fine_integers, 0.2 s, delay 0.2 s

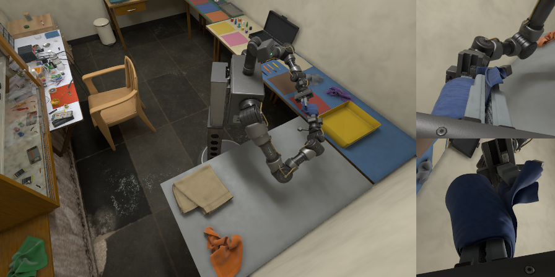R 506 -52 1076, 11 99 7, -65 2 76, 4. L 453 -25 1090, -11 -99 1, -72 7 -69, 4. Base. Camera -115 -977 2038, -3 56 -83, 100 7 1
50560,-5244,107615,-5327,17393,17880,387,45319,-2532,108985,6352,-17459,16771,416,0,0,0

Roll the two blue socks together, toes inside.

50639,-5309,107635,-6093,16798,17193,387,45562,-2550,107098,5498,-18144,17416,401,0,1,4
